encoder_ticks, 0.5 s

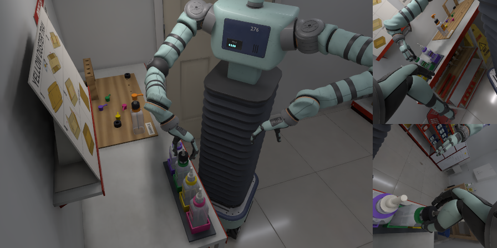R joints 56 20 -36 64 102 -87 -48, 543 -23 178, 25 6 -97, -23 97 0, 43, tips 12 11 105, 18 67 106, 3 67 105. L joints 65 85 -90 131 78 -30 14, 337 211 182, 0 0 -100, -50 87 0, 81, tips 13 10 103, 18 -89 104, 3 -90 105. Torso joints 403. Base. Camera 1122 280 879, -68 -35 -65, -47 89 1
2682,2275,1633,2779,3210,1063,1498,43,12,11,105,18,67,106,3,67,105,2789,3017,1019,3538,2936,1704,2203,81,13,10,103,18,-89,104,3,-90,105,403,0,0,2048

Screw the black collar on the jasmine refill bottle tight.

2738,2251,1618,2666,3259,1026,1651,44,13,10,105,18,68,105,3,67,105,2789,3017,1019,3539,2935,1704,2204,81,13,10,103,18,-89,104,3,-90,105,403,0,0,2048
